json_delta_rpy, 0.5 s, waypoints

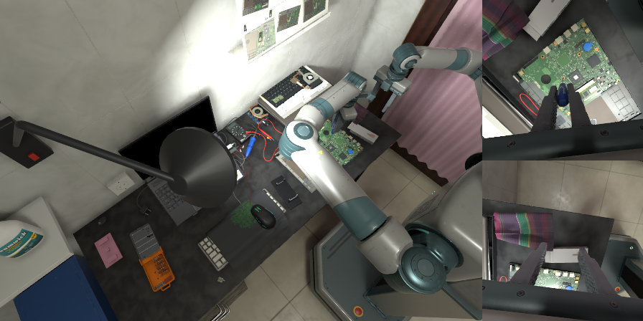R 497 -349 148, 0 0 -100, -100 1 0, 61. L 549 -139 120, 0 1 -100, -87 50 1, 19. Base. Camera 252 577 1131, 39 -27 -88, -65 -76 -5

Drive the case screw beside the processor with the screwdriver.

{"right": {"position": {"x": 0.1, "y": 0.4, "z": -0.8}, "rotation": {"roll": 0.3, "pitch": 0.1, "yaw": 0.2}}, "left": {"position": {"x": 2.6, "y": 3.0, "z": 0.0}, "rotation": {"roll": -0.2, "pitch": -0.2, "yaw": 70.5}, "grip": 0.00}, "base": {"forward": 0.0, "left": 0.1, "turn_left": 0.0}}
